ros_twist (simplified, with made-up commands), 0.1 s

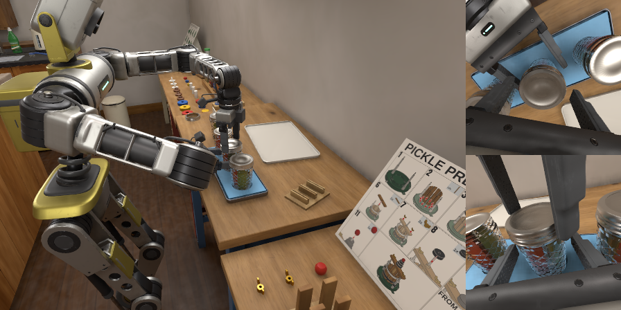R 440 15 916, 90 34 -26, 35 -94 0, 82. L 446 18 972, 0 0 -100, 50 87 0, 88. Base. Camera 333 -821 1413, 12 86 -50, 99 -16 -3

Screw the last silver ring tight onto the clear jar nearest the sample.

right_twist: {linear: {x: -0.149, y: -0.061, z: 0.041}, angular: {x: 0.00, y: 0.00, z: 0.00}}
right_gripper: {position: 0.082}
left_twist: {linear: {x: -0.033, y: 0.148, z: 0.124}, angular: {x: 0.00, y: 0.00, z: 0.91}}
left_gripper: {position: 0.092}
cmd_vel: {linear: {x: 0.000, y: 0.000}, angular: {z: 0.00}}
